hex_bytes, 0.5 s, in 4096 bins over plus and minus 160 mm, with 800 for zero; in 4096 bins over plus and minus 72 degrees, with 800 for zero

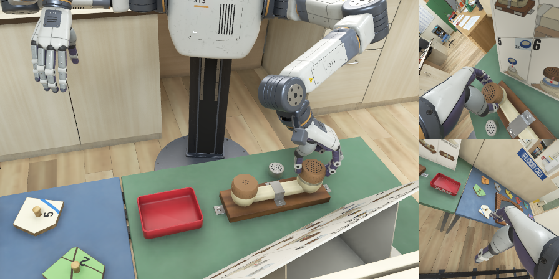R -297 477 759, 0 100 0, -2 0 -100, 96, tips 15 -12 123, 21 106 124, 4 106 125, -13 107 122, -28 104 102. L 268 616 618, 0 100 0, -100 0 -5, 49, tips 15 -14 124, 24 -78 125, 6 -79 125, -10 -43 56, -22 -41 51. Camera 701, 3 66 75, 100 -5 0

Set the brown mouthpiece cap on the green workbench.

8008008008008008000008008008008008008008008008008008008008008008007FE8097EC7FD809595A28800800800800800800800800800800800800800800800
